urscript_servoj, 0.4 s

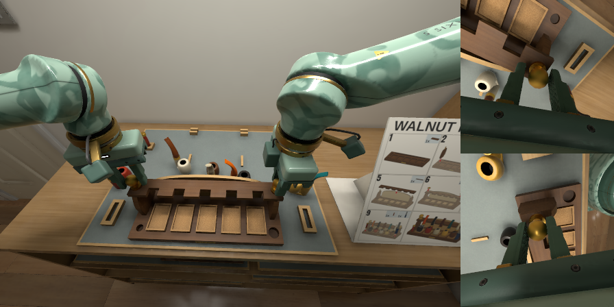R joints 139 27 -118 124 -90 78 -30, 401 -97 141, 0 0 -100, -100 -3 0, 25. L joints 110 59 -87 131 136 -115 -53, 401 227 138, 0 0 -100, -28 96 0, 32. Torso joints 223. Base. Camera 197 3 455, 68 2 -73, 3 -100 0
servoj([2.4206, 0.4689, -2.0531, 2.1561, -1.5634, 1.3612, -0.5214]) # right
rq_move(197) # right
servoj([1.9145, 1.0237, -1.5221, 2.2870, 2.3778, -2.0099, -0.9239]) # left
rq_move(180) # left
set_torso([0.223])
set_base([0.000, 0.000, 0.0000])

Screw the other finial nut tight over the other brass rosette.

servoj([2.4192, 0.4681, -2.0618, 2.1542, -1.5634, 1.3522, 0.3287]) # right
rq_move(255) # right
servoj([2.0515, 1.0209, -1.6689, 2.2872, 2.3554, -1.9079, -0.1262]) # left
set_torso([0.222])
set_base([0.000, 0.000, -0.0003])
